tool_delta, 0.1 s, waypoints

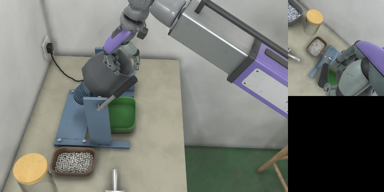R -43 588 684, 29 96 -1, -96 29 3, 40, tips 15 20 122, 21 75 123, 4 75 123, -12 76 120, -28 77 107. Camera 1010, 1 71 70, 100 -2 0

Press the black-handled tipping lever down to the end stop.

R508505501500500500499t502501500i500502500r500500500l500500500
